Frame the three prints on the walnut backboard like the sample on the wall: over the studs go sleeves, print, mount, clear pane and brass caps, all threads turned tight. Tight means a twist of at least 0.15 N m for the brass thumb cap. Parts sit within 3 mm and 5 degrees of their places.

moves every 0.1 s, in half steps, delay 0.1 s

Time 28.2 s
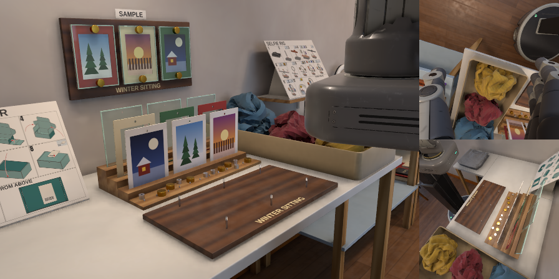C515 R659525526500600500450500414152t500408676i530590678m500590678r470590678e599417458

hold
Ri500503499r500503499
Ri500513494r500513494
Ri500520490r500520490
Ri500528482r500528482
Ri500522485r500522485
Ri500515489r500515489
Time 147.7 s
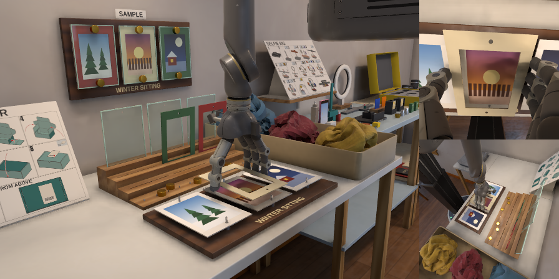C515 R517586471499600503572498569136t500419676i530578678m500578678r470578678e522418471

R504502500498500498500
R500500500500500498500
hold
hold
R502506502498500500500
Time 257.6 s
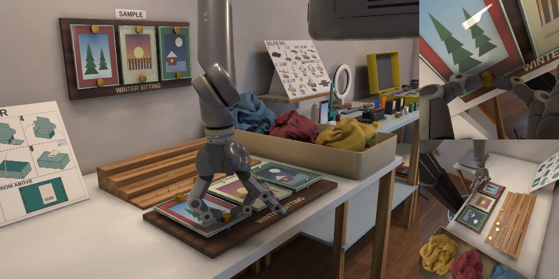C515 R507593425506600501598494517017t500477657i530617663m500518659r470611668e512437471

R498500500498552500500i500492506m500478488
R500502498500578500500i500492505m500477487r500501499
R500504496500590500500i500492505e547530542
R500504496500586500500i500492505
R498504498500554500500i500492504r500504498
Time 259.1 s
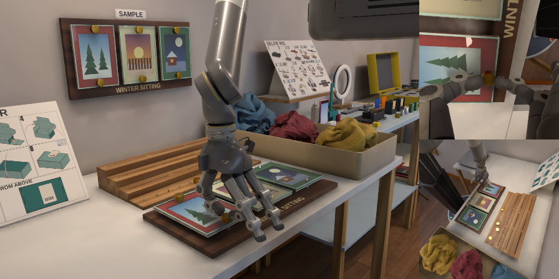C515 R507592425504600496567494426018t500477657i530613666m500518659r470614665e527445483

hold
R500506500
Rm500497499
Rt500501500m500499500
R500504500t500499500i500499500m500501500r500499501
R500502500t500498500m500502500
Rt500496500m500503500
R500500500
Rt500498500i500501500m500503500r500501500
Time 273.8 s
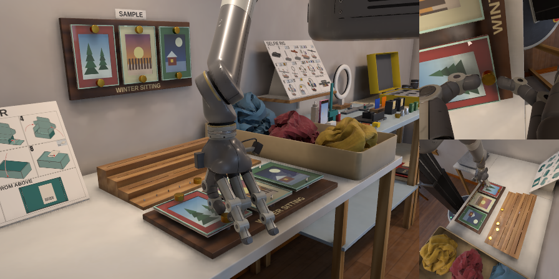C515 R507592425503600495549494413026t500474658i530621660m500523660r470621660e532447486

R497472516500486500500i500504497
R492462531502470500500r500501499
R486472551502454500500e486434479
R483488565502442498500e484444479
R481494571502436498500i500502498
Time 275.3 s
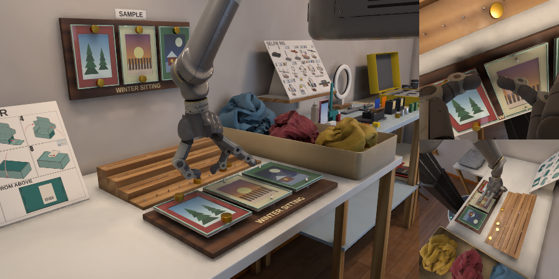C515 R494585476509599507587488548026t500474658i530623659m500523660r470624657e539434487

R479502595500448496500e525528516
R479506593500468498500e519530513
R480514575500486498500e511536511
R486528549
R494534526
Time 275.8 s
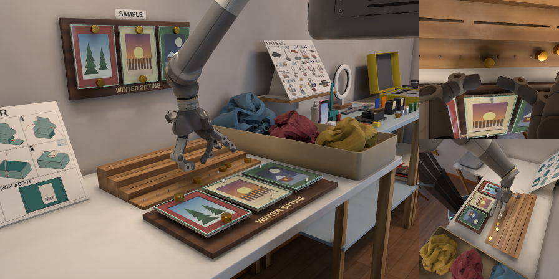C515 R488588498510599509570486570026t500474658i530623659m500523660r470624657e544443490

R497528510
R500516500502498502500
R500506500
hold
hold
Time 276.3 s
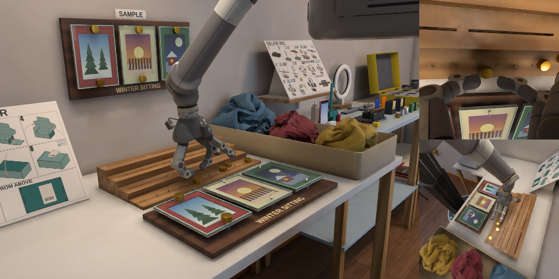C515 R488593499510599510569486571026t500474658i530623659m500523660r470624657e543447491

hold
R500506498
R500512498
R500520498
R500522498
R500520498
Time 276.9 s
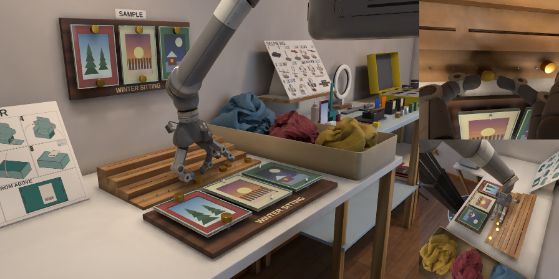C515 R488596499509599510569486571026t500474658i530623659m500523660r470624657e542450490

R502514500
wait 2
R500500500
hold
Rt500505500i500502498m500496501
Rm500490501
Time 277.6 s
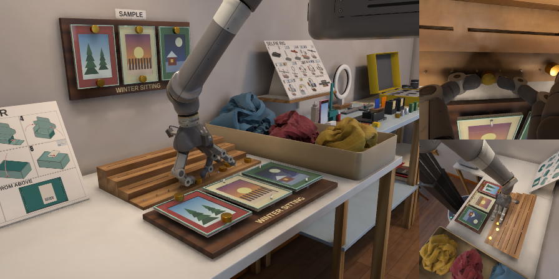C515 R488598499509599510569486571026t500474658i530623659m500523660r470624657e541451490

Rt500505500m500495500
Rt500504500m500494500
Rt500501499i500502498m500498498r500499501
Rt500501498i500498502m500495497r500493506
R500500500i500495504
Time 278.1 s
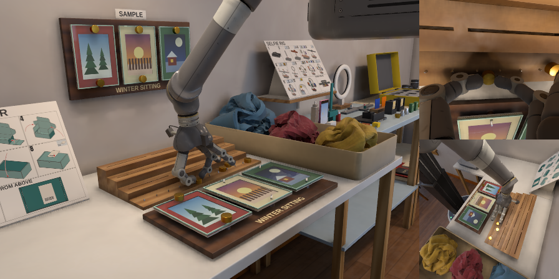C515 R488598499509599510569486571018t500477658i530621660m500518660r470623658e541451490

R500496500t500503498i500494505m500494497r500492506
R500488500i500495504m500495498r500492506
R500470500i500497502r500492506
R500454498r500492505
R507446492500494498500r500493505e518458501
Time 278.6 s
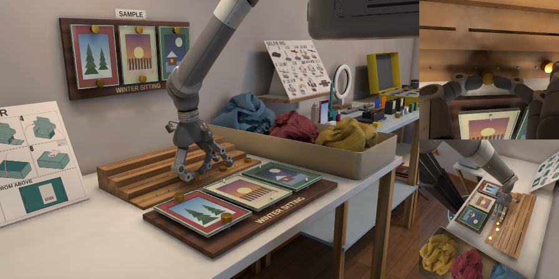C515 R488592498509599510570486571017t500477658i530613667m500518660r470611668e543446490

R515448487498484498500i500497502r500495503e524456502
R521464482494464500500i500495503r500495503e536470507
R526480478492442499500r500498501e541484509
R528492478492424499500i500496502r500498501e547498511
R526496480492414499500i500496502r500498501e555506514
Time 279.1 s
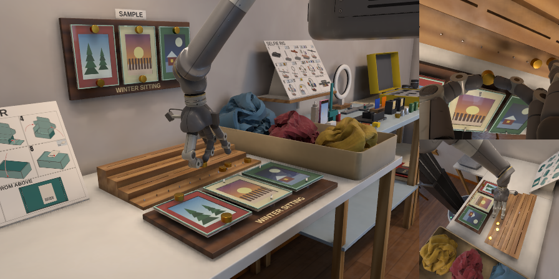C515 R494583494506599509532489594017t500477658i530608670m500518660r470605672e553439492

R524498480492410499500i500496502
R524500480494408502500
R524500478494408502500e552508508
R524498480496408502500e550506506
R523498482498408504500e546502503
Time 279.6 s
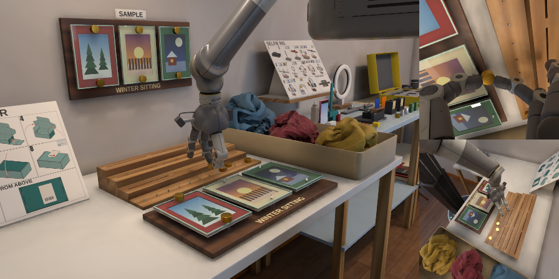C515 R500583488498600506446494584017t500477658i530604672m500518660r470603672e566440495

R521498482500410504500e546504503
R522498480500414504500e544504503
R521498482500422504500e534500500
R517500489502442502500e524498500
R509500493502462502500e514500499
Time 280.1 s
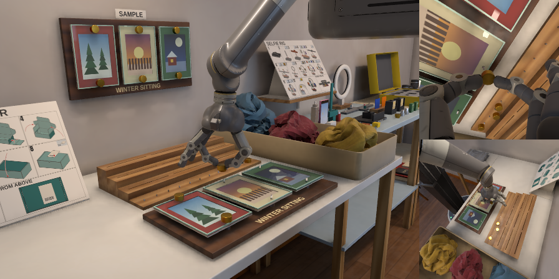C515 R506583483492600502403491524017t500477658i530604672m500518660r470603672e577441495

R502500496500482500500e508500501
hold
hold
hold
R500510500
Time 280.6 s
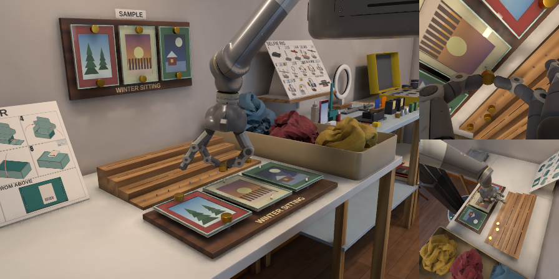C515 R506583482491600501402491516017t500477658i530604672m500518660r470603672e578441495

R500522500500500502500
R500528500
R502530502
R502522500
R500514500
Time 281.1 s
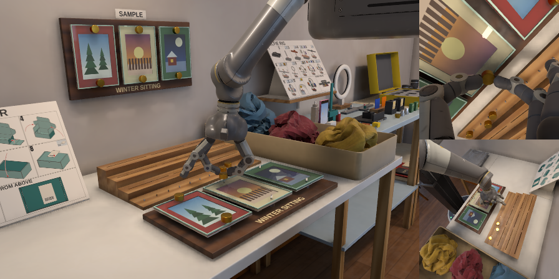C515 R506590483491600501402491516017t500477658i530604672m500518660r470603672e577447496

R500508500
R500506500
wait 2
Rt500503499i500499501m500497499
Rt500501500i500499500m500499500
Rt500499500i500500499m500501500
Rt500498500i500501500m500502500
Rt500496500m500504500
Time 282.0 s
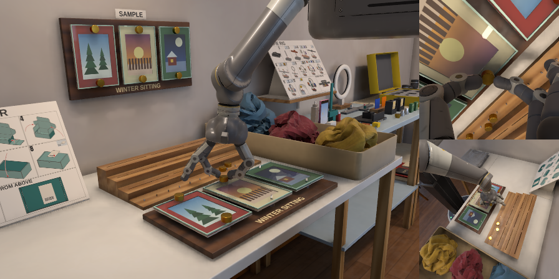C515 R507591483490600501402490516018t500476658i530604671m500518660r470603672e576448496

Rt500495500m500505500
Rt500494501i500509494m500507500r500511493
Rt500498500i500513491m500505500r500516490
Ri500514490r500516489
Ri500512491r500511491
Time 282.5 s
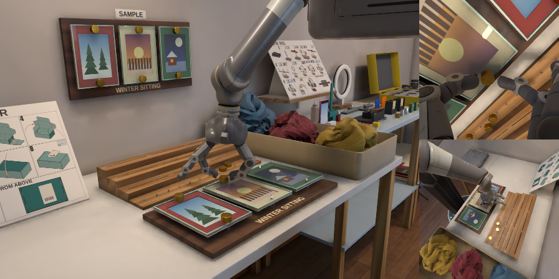C515 R506591483491600501402490516031t500471658i530616664m500525660r470618663e576448496

Rt500501500i500508493r500505495
hold
R500498500r500505496
R498490500i500505496e504498498
R492482499500500498500i500505496
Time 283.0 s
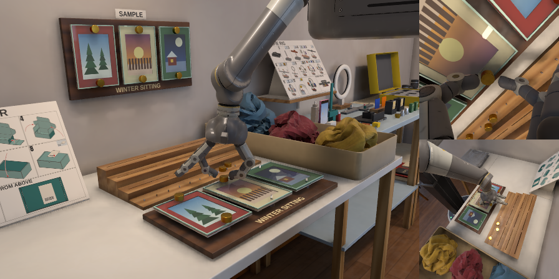C515 R506590483491600501402490516030t500472658i530620661m500525660r470620661e577447496

R480486499r500505496
R470496496i500503497
R475508492
R484514493
R480510499
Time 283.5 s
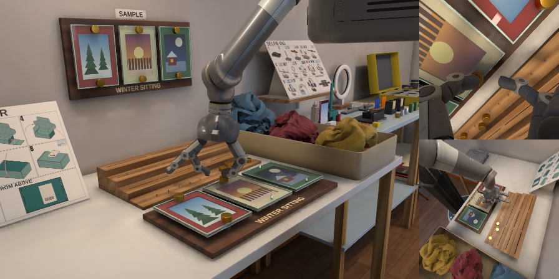C515 R501590482492600502402492516030t500472657i530624657m500525660r470623659e571447496

R471508506e484518501
R478506524
R497506536t500500502
R524506528
R540506507
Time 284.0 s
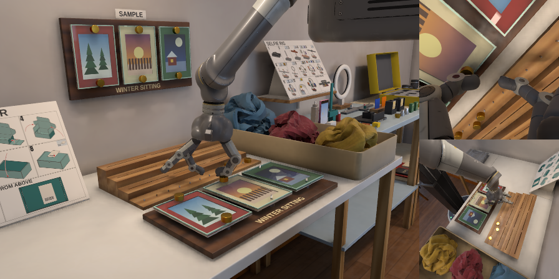C515 R500590487492600501402492516027t500475656i530625657m500526660r470623659e570448496

R534506478t500497503e530500502
R515506459e510508501
R487506463t500495504e488508501
R464506477e468514500
R461508507t500495504e474512500
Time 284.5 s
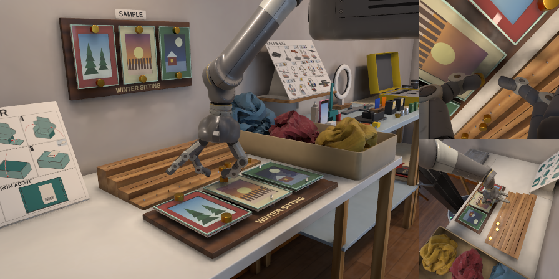C515 R499590481492600502402492516029t500473657i530625657m500525660r470623659e570448496

R476508530t500496503e490512499
R503508540e514506501
R530508534e536502503
R541508509
R540508479t500495503
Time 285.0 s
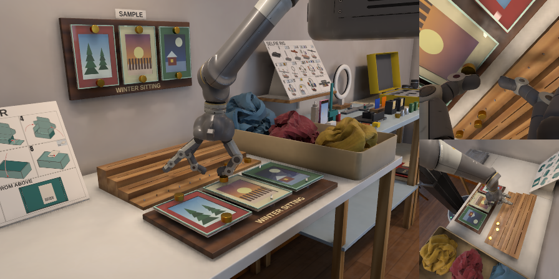C515 R501590487492600501402492516028t500474657i530625657m500526660r470623659e572448496

R513508459
R485508459e490512501
R465508481t500495504
R459508507
R478508530
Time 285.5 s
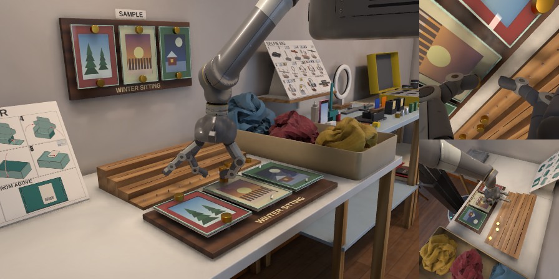C515 R497590481492600501402492516032t500470658i530625657m500526660r470623659e568448496

R503510544e518510501
R530510534e540508503
R545508509t500497503
R536508479
R515508459
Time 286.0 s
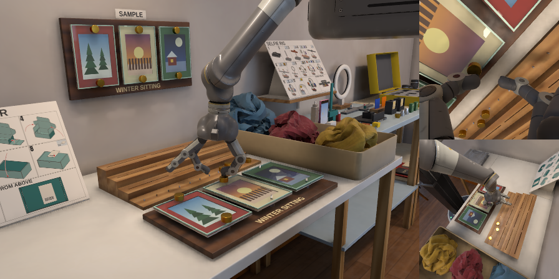C515 R503590485492600502402492516029t500473658i530625657m500526660r470623659e573447496

R485508461e490512501
R463510479
R461510507
R476510532
R503510540t500498502e518510501
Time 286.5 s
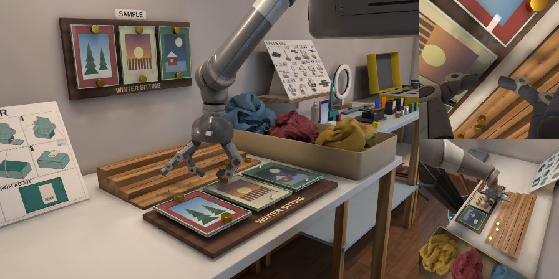C515 R496590483493600501402492516031t500471658i530625657m500526660r470623659e567448496

R530510534t500498502e540510503
R543508509
R538508479
R513508461
R485508459
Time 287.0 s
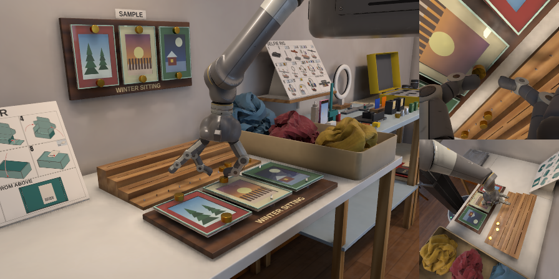C515 R503590483492600502402492516030t500473657i530625657m500526660r470623659e573447496

R465508479e478514500
R459508507e482516501
R478508532t500498503e494512500
R501508544e514510501
R530508530t500499503
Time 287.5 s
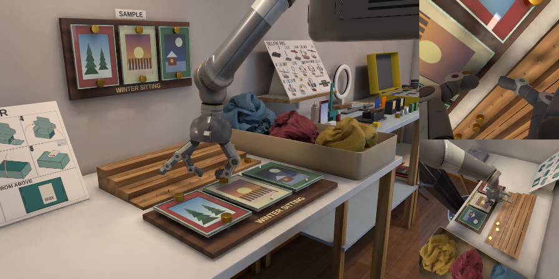C515 R497590485493600501402492516030t500472658i530625657m500526660r470623659e569449496

R543508509t500498503
R536508479
R515508459t500495503
R485508463e488512501
R463508479t500494503e474520500
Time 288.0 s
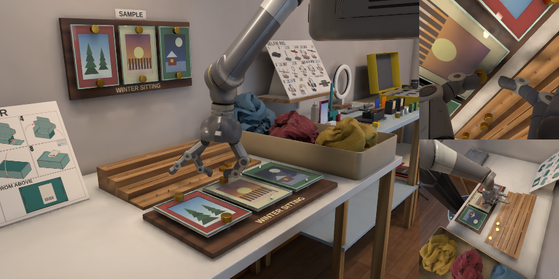C515 R502590481492600502402492516029t500473658i530625657m500526660r470623659e571448496

R463508507
R476508530
R501508540
R529510536t500499503
R541508511t500499503e542504503
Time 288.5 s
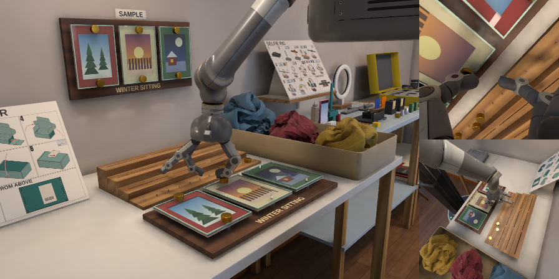C515 R499590486492600501402492516030t500472658i530625657m500526660r470623659e570448496

R540508481
R513508463t500496503
R487508461
R471502482t500495503e482510499
R475496506
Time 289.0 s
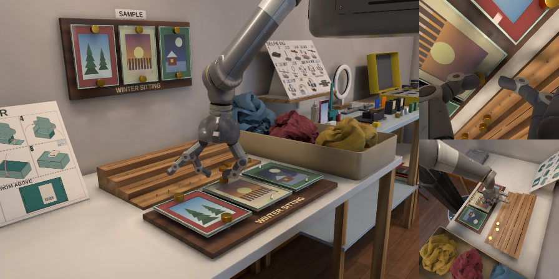C515 R500590481492600502402492516032t500470659i530625657m500526660r470623659e570448496

R515494513500496500500
R552498506498490498500t500501500
R544506499498490498500t500503498
R516512499500490498500e510512503
R500518500t500502498
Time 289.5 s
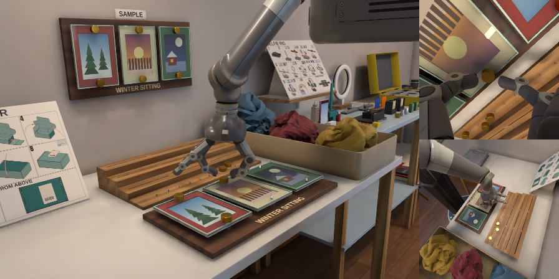C515 R507590482494600500401494508031t500471659i530625657m500526660r470623659e574447496

R498518500500498500500
R500510500t500501499
hold
hold
Rt500504500m500495500
hold
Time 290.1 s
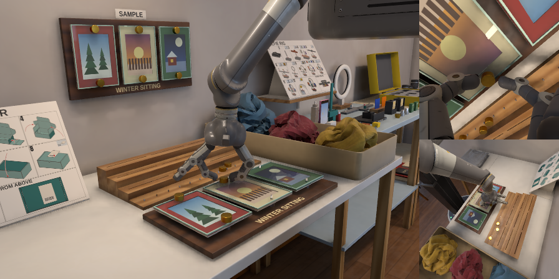C515 R507593482494600500400494508030t500472658i530625657m500525660r470623659e574449496

Rt500504500m500495500
Rt500504500m500495500
Rt500498500m500495500
Rt500499499m500499499
Rt500505497i500496503m500491495r500499500
R502502500t500512494i500493506m500483490r500496503
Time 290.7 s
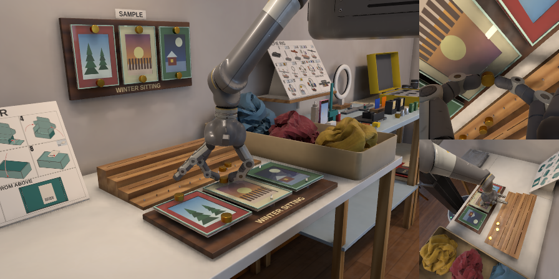C515 R506593482494600500400494508021t500475658i530624657m500519660r470622659e574449496

Rt500515492i500493506m500478487r500493506
Rt500513494i500492506m500480489r500494505
R502502500500506500500t500514494i500492506m500479489r500495503
R502502500500514500500t500514493i500492506m500478488r500496503
R502502500500534500500i500492505m500477488r500497502
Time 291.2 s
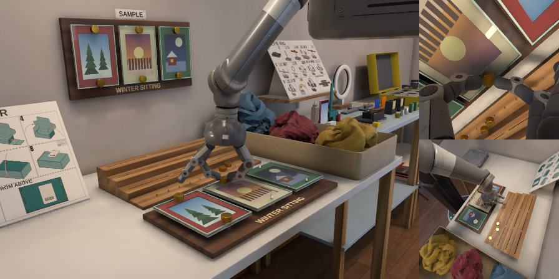C515 R507593482494600501401494512017t500478657i530612667m500518659r470611668e574449496

R502502500500562500500i500492505m500477487r500494504e504508500
R502502502500580500500i500492505r500497502e508514501
R502502502500586500500i500492505r500497502
R502502500500586500500i500492504r500498501e498512500
R502502500500586500500
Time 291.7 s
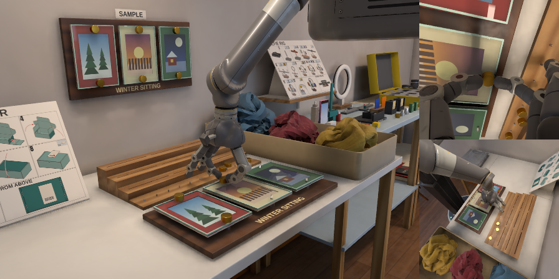C515 R507593483496600505433494574017t500478657i530600674m500518659r470607671e574451496

R504502500500586500500e498514500
R504504500500584500500i500497501r500497501
R504504500500566500500e500510502
R504504500500532500500i500498501r500496502
R504504500500510500500t500514492r500495503
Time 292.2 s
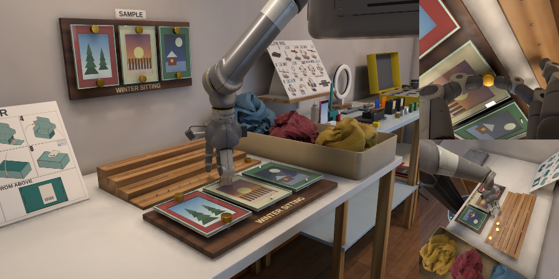C515 R507593483499600506489494599017t500478658i530595676m500518659r470602673e574452497

hold
hold
Rt500507496m500487494r500500499
R502502500t500499500m500499500r500502498
R502500500t500498500m500501500
Rt500497500m500503500
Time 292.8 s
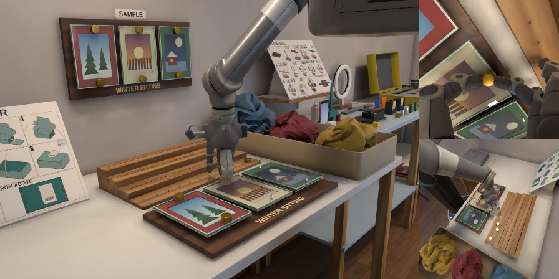C515 R507592483499600506490494599018t500477657i530595676m500518659r470599674e574452497

Rt500496500m500504500r500501500
R500500500m500504500
Rt500498500i500502499m500503500r500502500
Ri500515492r500512493
R500498500i500517491r500516490
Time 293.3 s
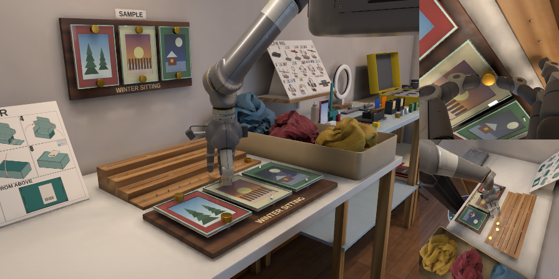C515 R507593483499600506490494599026t500473657i530596676m500523659r470602673e574452497

R500490500t500500501i500516490r500518487
R500480504500504500500i500516489m500501501r500511491
R499470520500518500500t500501500i500513490r500508493
R499466540500536500500t500501500i500510492e510472499
R499476566500560498500r500504497e504482498
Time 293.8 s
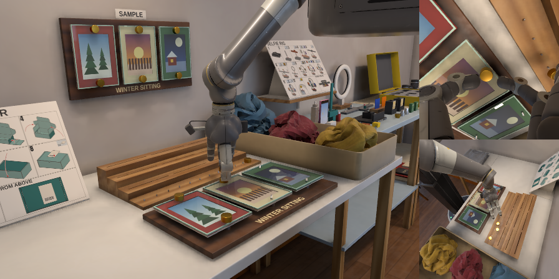C515 R507587486500600507501493600027t500473658i530622660m500524660r470622659e575447496

R500490588502580496500i500504496e492494499
R497496598504588498500e486498499
R497500600504586498500e478506500
R499504596504570498500i500504496e482512501
R500508588504550498500i500505496e484520501
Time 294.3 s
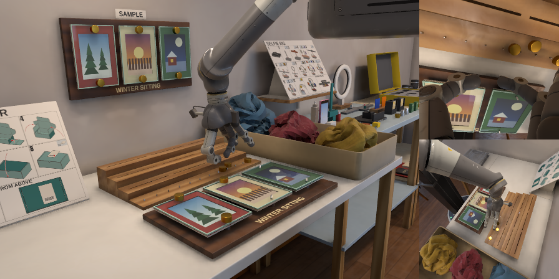C515 R507585511507600506570491571027t500474658i530622660m500524660r470625657e571447496

R501522564502526498500
R501532538502508500500i500503497
R501530518
R500522504
R500512498502500500500
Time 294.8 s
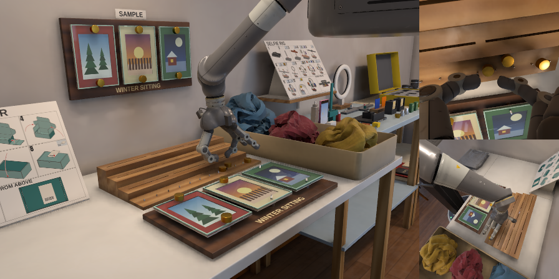C515 R507592524509599506581490557027t500474658i530625657m500524660r470625657e568455496

hold
hold
R502506500
R504512500
R504518498
